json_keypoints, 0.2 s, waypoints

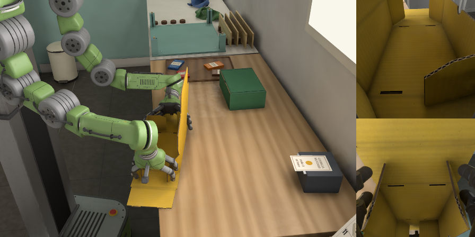R 509 -236 904, -3 42 -91, -100 -8 0, 105, tips 19 -61 147, 18 60 147, -18 67 146, -18 -68 146. L 491 35 902, 8 -96 -26, -100 -7 -6, 126, tips 18 89 137, 18 -90 137, -18 -89 137, -18 90 136. Base. Camera 790 -1114 1711, -18 82 -55, 98 19 -3
{"right": {"points": [513.3, -286.9, 1012.4, 571.4, -231.1, 903.7, 447.1, -241.0, 903.7], "thumb": [18.6, -60.7, 146.9], "index": [18.4, 60.0, 146.8], "middle": [-18.4, 67.4, 146.4], "ring": [-18.4, -67.7, 146.4]}, "left": {"points": [480.6, 150.5, 932.7, 417.9, 29.7, 897.9, 563.4, 40.1, 906.2], "thumb": [18.2, 89.1, 136.8], "index": [18.4, -89.5, 136.7], "middle": [-18.4, -89.4, 136.8], "ring": [-18.4, 90.0, 135.9]}, "base": [0.0, 0.0, 0.000]}

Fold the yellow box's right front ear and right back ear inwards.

{"right": {"points": [511.9, -284.6, 1011.5, 565.5, -229.0, 903.5, 452.2, -238.1, 902.4], "thumb": [18.6, -52.7, 146.9], "index": [18.4, 56.0, 146.9], "middle": [-18.4, 65.9, 147.0], "ring": [-18.4, -65.5, 147.2]}, "left": {"points": [480.2, 150.2, 933.4, 417.7, 29.6, 897.5, 563.1, 40.0, 906.9], "thumb": [18.9, 90.0, 137.6], "index": [18.4, -87.5, 137.7], "middle": [-18.4, -89.4, 136.9], "ring": [-18.4, 87.0, 138.3]}, "base": [-0.1, -0.4, 0.000]}
